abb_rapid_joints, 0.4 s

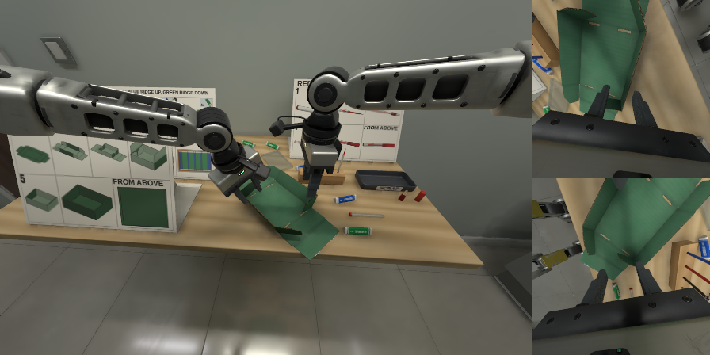R joints 111 30 -108 98 108 -81 -25, 443 -103 126, 0 0 -100, 100 -1 0, 50. L joints 109 28 -114 106 94 -54 -65, 457 41 80, 21 -25 -95, -61 73 -32, 40. Torso joints 379. Base. Head 0 40. Camera 125 0 412, 77 0 -64, 0 -100 0
T_ROB_R: MoveAbsJ [111.4,29.6,-108.0,98.2,107.7,-80.6,-25.3], vmax, fine, tool0;
T_ROB_R: g_MoveTo 50.5;
T_ROB_L: MoveAbsJ [109.1,28.2,-114.2,105.5,94.5,-54.5,-64.6], vmax, fine, tool0;
T_ROB_L: g_MoveTo 40.0;
Set_torso [379.4];
Set_base [0.0,0.0,0.0];
Set_head [0.0,40.0];

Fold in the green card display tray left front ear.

T_ROB_R: MoveAbsJ [111.3,29.5,-108.0,98.1,107.7,-80.5,-25.3], vmax, fine, tool0;
T_ROB_L: MoveAbsJ [106.4,28.4,-118.3,111.5,82.2,-46.3,-54.2], vmax, fine, tool0;
T_ROB_L: g_MoveTo 30.0;
Set_base [0.1,0.0,0.0];
